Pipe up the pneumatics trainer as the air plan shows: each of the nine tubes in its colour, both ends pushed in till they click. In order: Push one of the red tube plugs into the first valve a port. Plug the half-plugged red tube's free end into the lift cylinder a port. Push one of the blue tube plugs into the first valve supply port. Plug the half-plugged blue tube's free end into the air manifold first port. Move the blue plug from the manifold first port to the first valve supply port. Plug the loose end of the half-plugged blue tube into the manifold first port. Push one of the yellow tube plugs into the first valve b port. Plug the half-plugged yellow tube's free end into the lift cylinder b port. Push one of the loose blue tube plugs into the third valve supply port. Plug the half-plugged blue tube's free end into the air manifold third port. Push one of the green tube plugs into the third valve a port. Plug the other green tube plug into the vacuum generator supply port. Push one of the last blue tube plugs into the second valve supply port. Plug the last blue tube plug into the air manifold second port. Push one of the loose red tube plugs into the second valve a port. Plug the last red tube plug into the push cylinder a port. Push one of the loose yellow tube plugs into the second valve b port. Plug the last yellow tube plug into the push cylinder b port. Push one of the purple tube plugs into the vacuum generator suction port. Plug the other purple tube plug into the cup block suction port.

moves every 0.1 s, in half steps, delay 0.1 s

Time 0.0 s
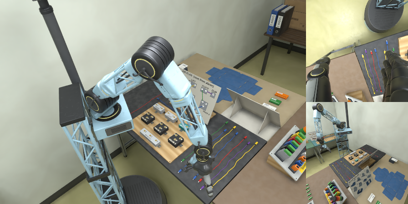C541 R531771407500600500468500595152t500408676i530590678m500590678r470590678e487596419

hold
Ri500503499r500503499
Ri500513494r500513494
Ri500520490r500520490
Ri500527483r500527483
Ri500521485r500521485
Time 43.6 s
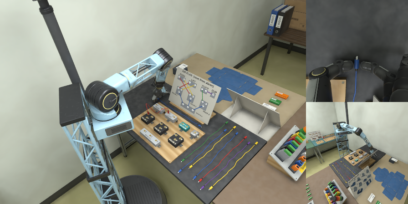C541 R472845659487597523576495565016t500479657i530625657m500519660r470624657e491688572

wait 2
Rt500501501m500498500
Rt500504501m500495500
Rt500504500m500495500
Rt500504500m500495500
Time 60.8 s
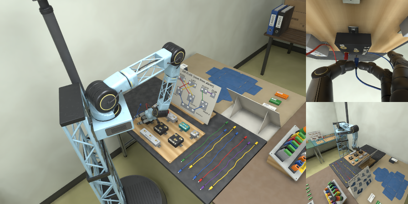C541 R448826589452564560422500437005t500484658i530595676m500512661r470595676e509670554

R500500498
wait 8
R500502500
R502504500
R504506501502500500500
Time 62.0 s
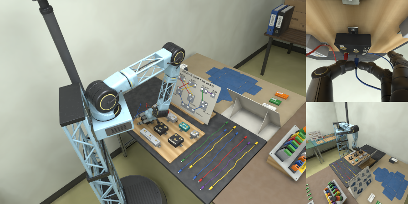C541 R448826589452564560422500437005t500484658i530595676m500512661r470595676e509671554

R504506501
R502508500
R500510500
R500512500e497514504
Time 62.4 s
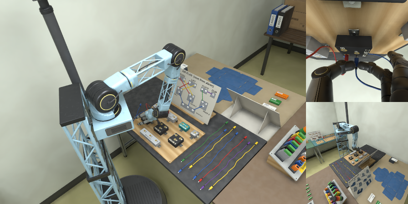C541 R448827589452563561422500437005t500484658i530595676m500512661r470595676e509672554

R500510500e495510507
R500506500
R500506500
hold
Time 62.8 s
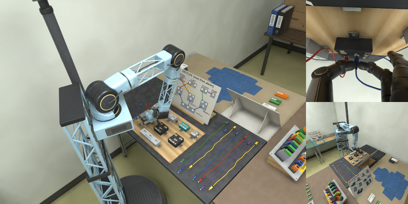C541 R448829589452563561422501437005t500484658i530595676m500512661r470595676e509674554

R500506500
R500506500
R500508500
R500510498
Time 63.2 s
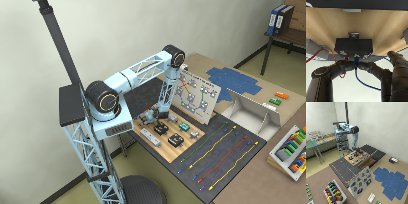C541 R448830589452563561422501437005t500484658i530595676m500512660r470595676e509675554

R500512500
hold
R498508500
hold
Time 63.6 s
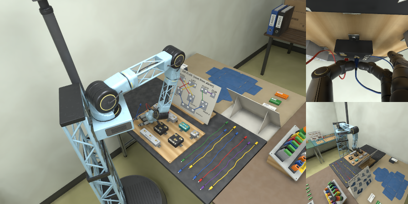C541 R448831589452563561422501437005t500484658i530595676m500512660r470595676e509675554

hold
hold
hold
hold
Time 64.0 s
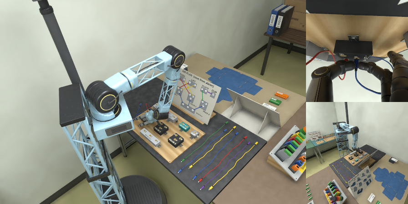C541 R448831589452563561422501437005t500484658i530595676m500512660r470595676e509676554

R500500500t500509495m500485492
R500498500t500502499m500496498
R500496500t500499500m500501500
R500494500
R498496502496500497500t500498500
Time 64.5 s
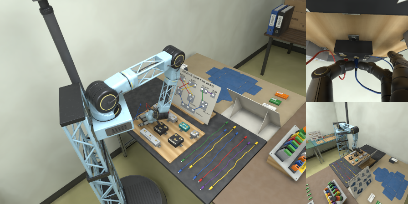C541 R448830589452563561422501437005t500483658i530595676m500512660r470595676e509675554

R495498503491500494500t500497500i500507497m500504500r500507497
R493500507487500491500i500518490m500505500r500518490
R493500507486500489500i500519489r500519489
R493500505486500489500i500514491r500514491
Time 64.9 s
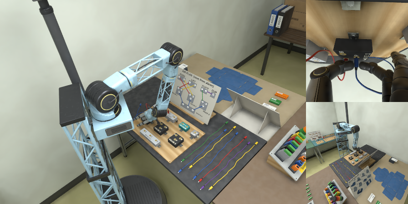C541 R447830590455569557422500438012t500481658i530607670m500516660r470607670e506672557

R493500503489502492500
hold
R500500500498500498500
hold
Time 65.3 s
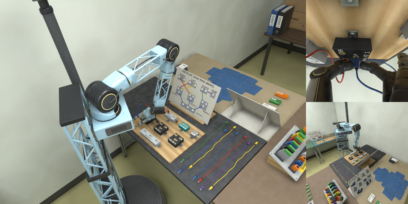C541 R446831590459574553421500438013t500480658i530616664m500517660r470616664e501667562

hold
Ri500503497r500504497
Rt500503500i500508493m500497500r500509493
Rt500506500m500495500
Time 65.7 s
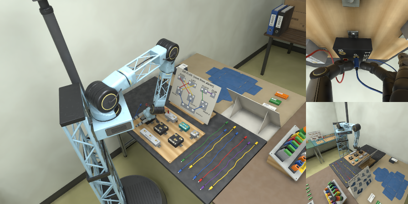C541 R447831590459574553422500438013t500481658i530619661m500517660r470620661e501667563

Rm500495500
Rt500501499m500498499
Rt500505496i500498502m500490494r500498502
Rt500510493i500495504m500482489r500494505
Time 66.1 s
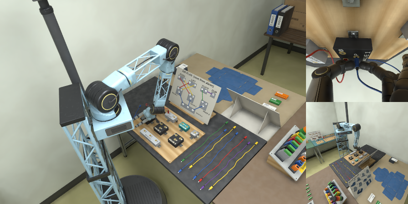C541 R447830590459574553422500438009t500483659i530624657m500515661r470625657e501667563

Rt500514492i500492506m500478487r500491508
R498502500i500492506r500492506
Ri500492506m500480488r500492506
R498504498i500492505r500492506
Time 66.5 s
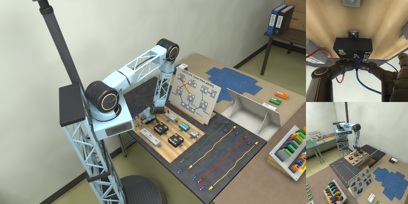C541 R447831590459574553422501438006t500483658i530616663m500513660r470615665e501667563

R498506498i500492505r500492505
R498508498i500492505r500493505
R498512498
R498514498i500494504r500496502
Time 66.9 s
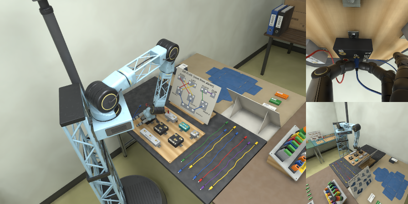C541 R447831590459574553422501438006t500483658i530606670m500513659r470607671e501668563

R498514498i500494504r500501499
R498516498i500493504r500502499
R498514498i500492504r500498501
Rr500497501
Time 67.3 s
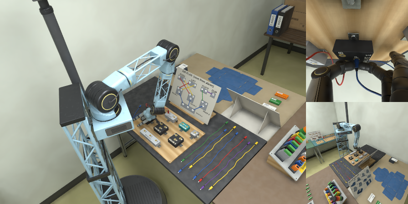C541 R447832591459574553422501438006t500483657i530599674m500513659r470607671e501669563

Rr500499500
Rr500498501
Rr500495502
Rt500509495m500486493r500496502
R498510498t500503499m500495499r500501499
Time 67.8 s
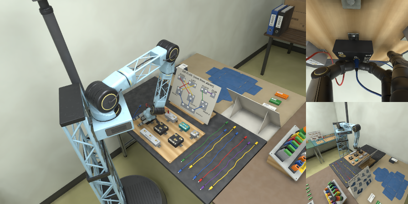C541 R447832591459574553422501438006t500483657i530594676m500513659r470601673e501669563

R498508498t500499500m500500501r500504498
R498506498m500501500
R498504500r500502499
R498500500t500499500m500501500
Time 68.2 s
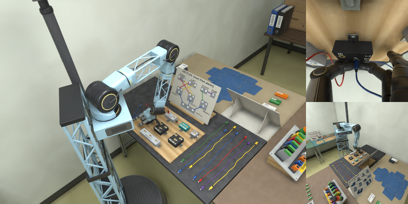C541 R447833590459575552422500438009t500481657i530594676m500514659r470603673e501670563

R498496500t500497500m500503500
R500490498498500500500
R505478497498500498500e493472505
R511458496495500495500e482446511
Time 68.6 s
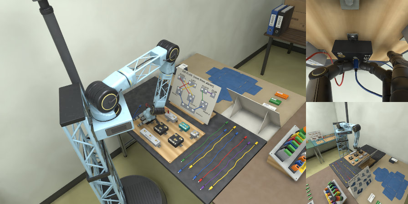C541 R447832590459575552422500438014t500479658i530594676m500516659r470603672e501669563

R516442493492502490500t500501500i500514493m500502500r500510494e475416512
R522434490483502480500i500517491r500515490e458392516
R525432487475502473500i500517490m500502501r500515489e424378532
R525440488473502470500i500516489r500511491
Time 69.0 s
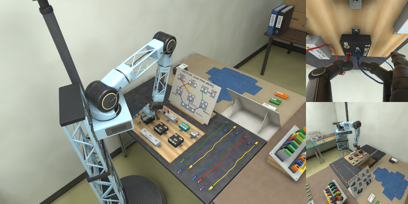C541 R450822588465581548421502439016t500479657i530605671m500518659r470612667e496653565

R520458492473502470500i500513490r500508494
R518472493475502471500i500509492r500505496
R518478493475502471500
R517480495475502471500i500503497
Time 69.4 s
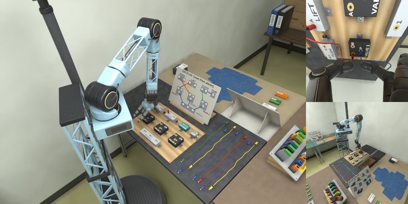C541 R455812586485594531421508439016t500479657i530620661m500519660r470624658e468631577

R515482497475502473500i500503497
R514484501475502473500i500503497
R514484503477500473500i500503497
R518476510476486475500i500503497
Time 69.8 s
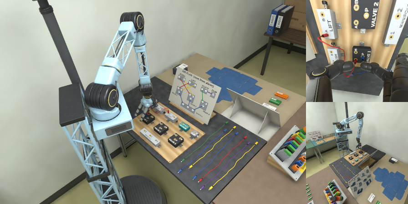C541 R458808585501599517422511438016t500479657i530618663m500519660r470624657e450626584

R531464520476464479500e413474508
R542456535474446485500i500505496e465464489
R541456551474438489500
R534458564475436493500i500506495
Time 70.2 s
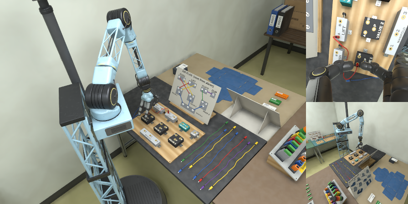C541 R464801588513599502440510421016t500479657i530616664m500519660r470624657e434620585

R529462571476436495500i500505496e579476462
R525464572478436496500i500505496
R518470567480436498500
R512476562484434501500
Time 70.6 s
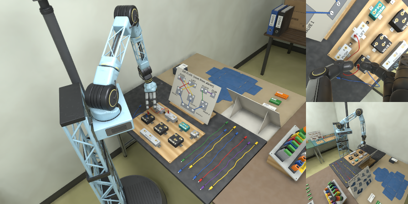C541 R470793601518598492483496402016t500479657i530623659m500519660r470624657e448614578

R510482553487434504500i500502498
R507484548489434502500e533506490
R503486545491432502500e522504494
R498490542493432503500
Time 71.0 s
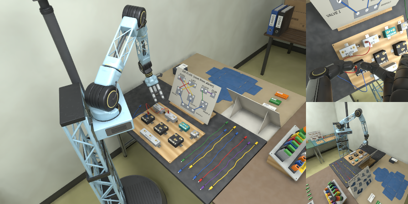C541 R472788614522597491536484408016t500479657i530623659m500519660r470624657e460616574

R499492536495432505500
R497494534497432506500
R497496534500432508500
R492498533502434509500e538506481
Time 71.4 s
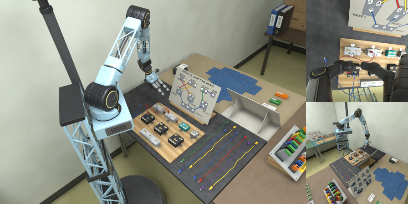C541 R472787621522598497572482433016t500479657i530623659m500519660r470624657e464617572

R494500531504434511500e543508478
R492502531508434512500e552512471
R490504531513434515500e568518462
R488504528517436518500e578524456
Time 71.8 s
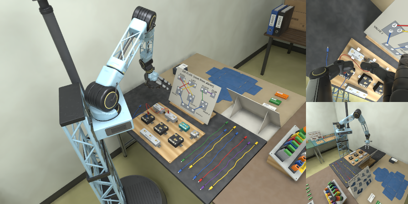C541 R470787630512599510598490481016t500479657i530623659m500519660r470624657e477620565

R489504526523440519500e588532448
R489508526527444518500
R487510526531448516500
R487512526535452517500
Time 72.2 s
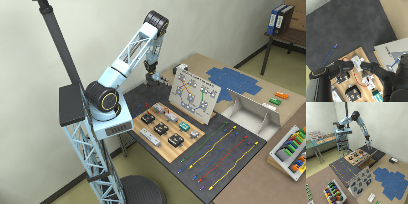C541 R467788635496597524598500519016t500479657i530623659m500519660r470624657e490625558

R485516526542454516500e582568445
R485522526548458517500
R482526521544466513500e520546500
R486530518539478510500e488528530
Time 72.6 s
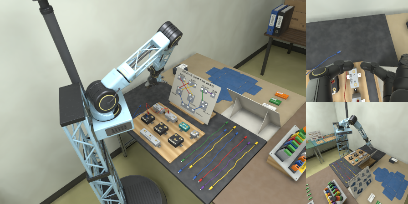C541 R463792642472584547584498554016t500479657i530623659m500519660r470624657e508641547

R488532522535484507500e483532537
R489544514529488506500e502558523
R494538509520494504500e506552513
R495530505510498502500
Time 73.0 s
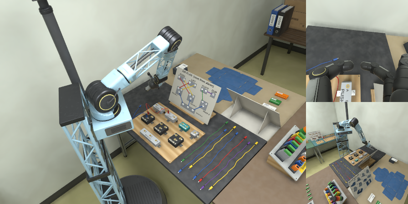C541 R460798646464572559578489562016t500479657i530623659m500519660r470624657e506647552

R495516503
R498506500502500500500
hold
hold
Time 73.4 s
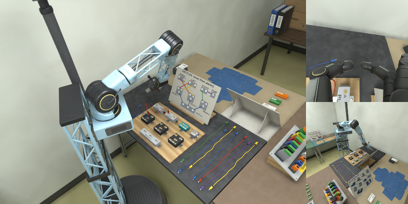C541 R460802647462569562577486562016t500479657i530623659m500519660r470624657e506652553

hold
R495498493496498499500
R491498486491496496500
R477498473483492493500
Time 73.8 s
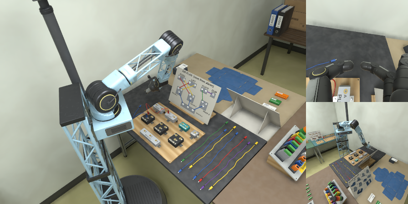C541 R459802646462570560577487563016t500479657i530623659m500519660r470624657e506651554

R463500460475490491500
R454502452470490488500
R453504450469490484500e436444547
R456504455470494484500e422444556
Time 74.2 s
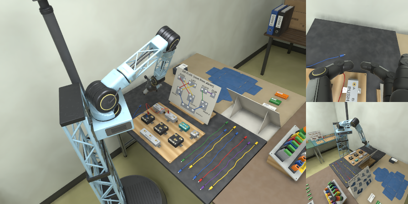C541 R453802639463580547572493569016t500479657i530623659m500519660r470624657e501645557

R460504464476496485500e441462540
R466504465480500486500e484490511
R472504466484500487500e495498503
R473502472486502487500e474488519
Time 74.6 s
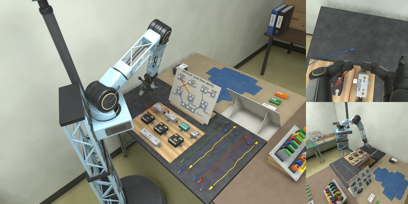C541 R445803630472591531570497571016t500479657i530623659m500519660r470624657e493638562

R468504474484500489500e457482530
R463506470482504486500e462486527
R459508459481508480500e464498530
R454508454482514476500
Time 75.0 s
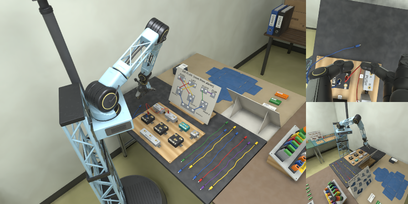C541 R440804625480595522571499570016t500479657i530623659m500519660r470624657e488636566

R447508459485522475500e463516536
R446512463489530473500
R455514471497538475500
R461514482505540476500
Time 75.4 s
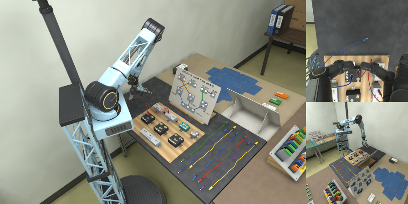C541 R429807615502599513582491556016t500479657i530623659m500519660r470624657e479640575

R471516494512542478500
R476516508522542482500
R486516520531542486500
R492518529539540489500
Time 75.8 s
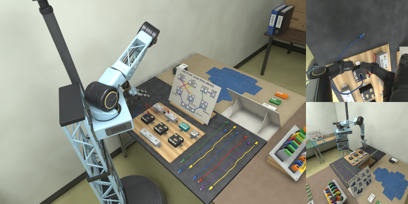C541 R424809614519596519592476531016t500479657i530623659m500519660r470624657e474647580

R497522538548538495500
R503524545555538500500
R509542547556536507500e509598508
R513566547553532512500e471592523
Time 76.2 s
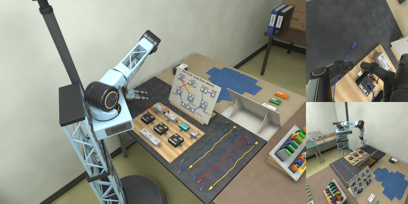C541 R424813622531586540595468495016t500479657i530623659m500519660r470624657e475664583

R510586543543526510500
R508594534529520508500e457594522
R508586520516514503500
R506568511508506502500
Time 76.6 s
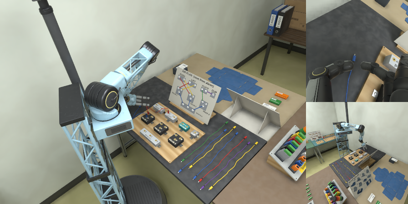C541 R426829632535574557593481469016t500479657i530623659m500519660r470624657e469683587

R503550505504502501500
R506532501502502500500
R502516500r500501499
hold
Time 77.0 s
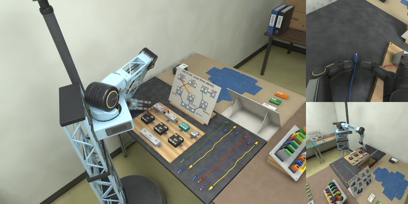C541 R428839634537572559592482464016t500479657i530623659m500519660r470624657e466694588

hold
hold
R502500502
R501502504
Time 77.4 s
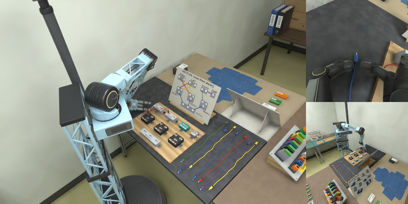C541 R427840634537572559592482464016t500479657i530623659m500519660r470625656e466694588

R503504507502502500500r500499501
R503504507502504500500
R502504509500504500500
R500506508500504500500
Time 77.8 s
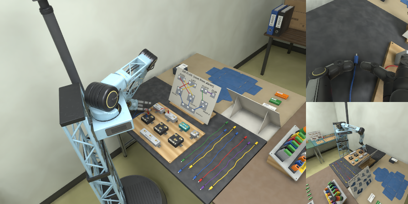C541 R428841635538572559591483463016t500479657i530623659m500519660r470625657e466695588

R503508507500504500500
R503508505
R504508503500502500500
R502508500
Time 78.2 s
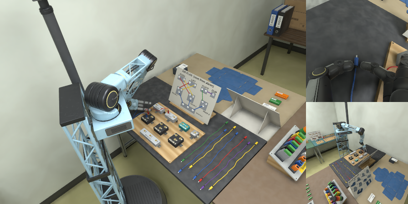C541 R429842637539572558590482461016t500479657i530623659m500519660r470625657e465697588

R500510502
R500510502
R502510500
R500500500500500500500t500499501
